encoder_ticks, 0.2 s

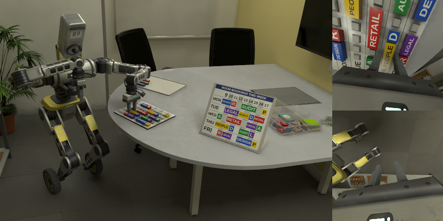R joints 115 36 -86 117 -63 97 8, 329 -98 172, 0 0 -100, 97 -25 0, 35. L joints 79 49 -74 110 -95 99 64, 418 200 29, 0 0 -100, 8 -100 0, 33. Torso joints 226. Base. Camera 1829 -867 896, -64 63 -44, 68 73 4
3356,2453,1069,3378,1326,3148,2137,35,2943,2608,1203,3299,972,3174,2777,33,226,0,0,2048

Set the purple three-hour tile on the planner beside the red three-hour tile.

3356,2453,1069,3378,1326,3148,2137,35,2972,2625,1226,3315,1009,3208,2781,33,226,0,0,2048
